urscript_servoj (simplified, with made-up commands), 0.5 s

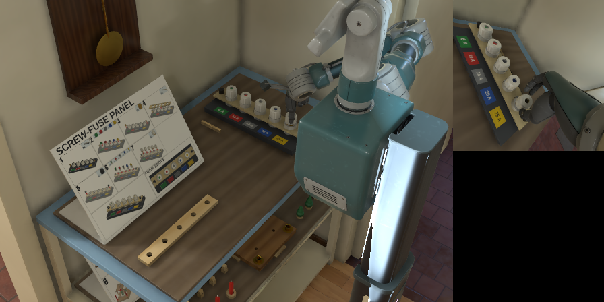R joints 52 78 -84 121 29 -81 114, 416 -375 106, 0 -1 -100, 55 -83 1, 39, tips 14 19 124, 24 73 125, 6 74 125, -10 43 57, -22 41 52. Torso joints 760. Base. Camera -354 931 1309, 46 -58 -67, -79 -62 0
servoj([0.9081, 1.3692, -1.4593, 2.1201, 0.5143, -1.4138, 1.9886])
rq_move(150)
set_thumb([0.014, 0.019, 0.124])
set_index([0.024, 0.073, 0.125])
set_middle([0.006, 0.074, 0.125])
set_ring([-0.010, 0.043, 0.057])
set_little([-0.022, 0.041, 0.052])
set_torso([0.760])
set_base([0.000, 0.000, 0.0000])

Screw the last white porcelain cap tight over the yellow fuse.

servoj([0.8477, 1.6081, -1.4627, 2.0564, 0.6265, -0.5448, 1.0198])
rq_move(144)
set_thumb([0.015, 0.018, 0.124])
set_index([0.024, 0.075, 0.125])
set_middle([0.006, 0.075, 0.125])
set_ring([-0.010, 0.041, 0.064])
set_little([-0.022, 0.040, 0.058])
set_base([0.000, 0.000, -0.0002])
